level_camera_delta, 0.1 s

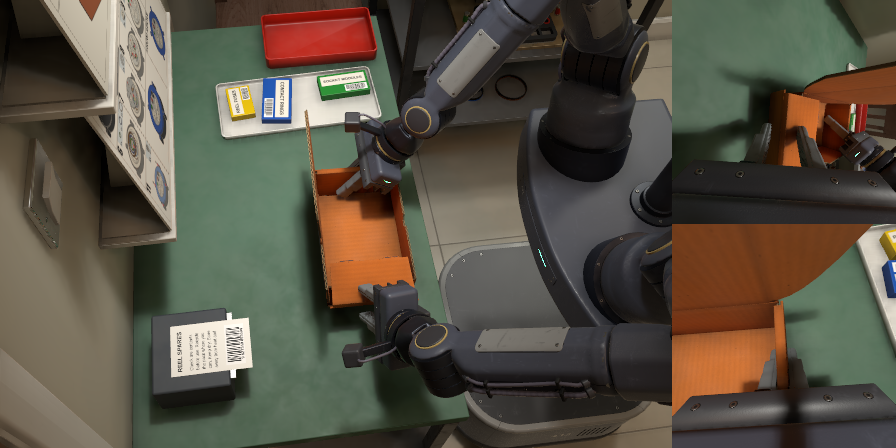R 42 1013 662, -54 84 -7, -12 0 99, 9. L 74 963 420, -35 69 63, -8 -69 72, 33. Base. Camera 1035, 2 87 50, 100 -3 0

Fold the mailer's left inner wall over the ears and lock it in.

R499509500500499503497 L494496519487490509509 B500500500
